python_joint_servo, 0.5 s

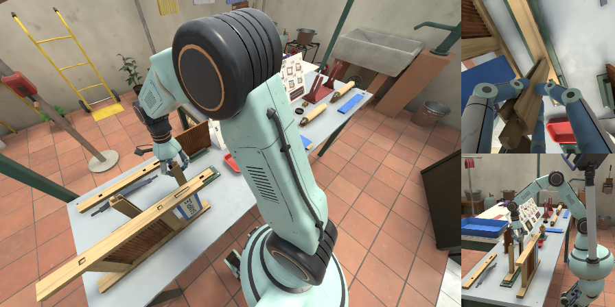R joints -10 21 102 7 60 61, 421 108 994, -18 9 -98, 56 -81 -18, 17, tips 0 -21 145, 4 1 145, -21 13 145. Torso joints 277. Base. Head -41 52. Camera 29 160 1520, 47 -40 -79, -65 -76 0
arm.servo_j([-0.178, 0.363, 1.775, 0.117, 1.039, 1.069])
arm.gripper.move(0.017)
arm.move_thumb(0.000, -0.021, 0.145)
arm.move_index(0.004, 0.001, 0.145)
arm.move_middle(-0.021, 0.013, 0.145)
torso.move(0.277)
base.move(0.000, 0.000, 0.000)
head.move(-0.713, 0.906)

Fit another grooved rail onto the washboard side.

arm.servo_j([-0.185, 0.359, 1.774, 0.114, 1.042, 1.079])
arm.gripper.move(0.058)
arm.move_thumb(0.000, -0.042, 0.146)
arm.move_index(0.032, 0.018, 0.146)
arm.move_middle(-0.037, 0.022, 0.146)
